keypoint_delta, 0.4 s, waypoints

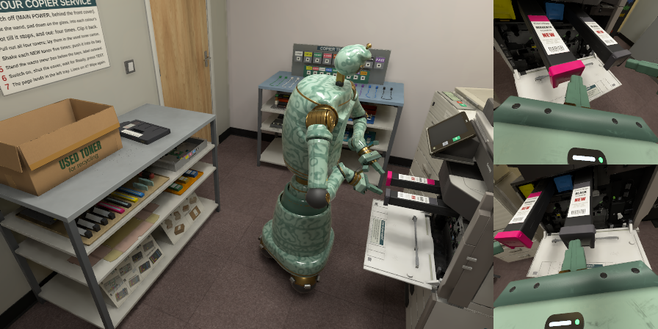R 629 847 1191, 89 41 -19, -21 0 -98, 0. L 702 840 1355, 46 42 -78, -86 0 -51, 0. Base. Camera 1629, 0 50 86, 100 0 0

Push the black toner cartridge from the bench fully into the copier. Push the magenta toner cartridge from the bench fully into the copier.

R557515477505486494504485494 L546523478508484496515483502 B499500500
